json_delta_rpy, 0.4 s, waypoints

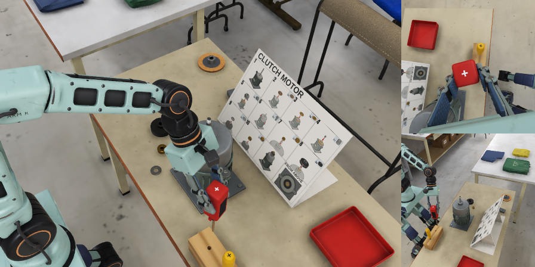R 419 -142 303, 15 -39 -91, -94 -34 0, 41. Base. Camera 141 -516 1130, 33 52 -79, 84 -54 0

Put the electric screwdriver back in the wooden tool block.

{"arm": {"position": {"x": -17.9, "y": -15.5, "z": -25.7}, "rotation": {"roll": -0.2, "pitch": 0.4, "yaw": -18.8}, "grip": 0.20}}
